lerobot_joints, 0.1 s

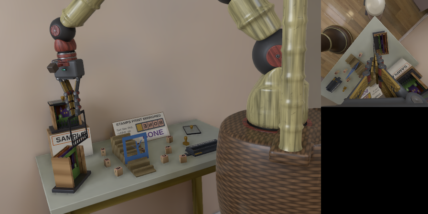R joints -10 31 15 80 0 54 88, 689 115 270, 0 0 -100, 98 20 -1, 1. Torso joints 294. Base. Camera -95 861 539, 49 -83 -26, -87 -49 -7
{"j1.pos": -9.9, "j2.pos": 30.9, "j3.pos": 15.3, "j4.pos": 80.1, "j5.pos": -0.1, "j6.pos": 53.7, "j7.pos": 88.4, "grip.pos": 1, "t1.pos": 294.3, "forward.pos": 0.0, "left.pos": 0.0, "turn_left.pos": 0.0}

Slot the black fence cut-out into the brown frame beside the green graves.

{"j1.pos": -11.6, "j2.pos": 32.8, "j3.pos": 14.7, "j4.pos": 77.8, "j5.pos": 0.5, "j6.pos": 54.3, "j7.pos": 84.2, "grip.pos": 0, "t1.pos": 294.3, "forward.pos": 0.1, "left.pos": 0.0, "turn_left.pos": 0.0}
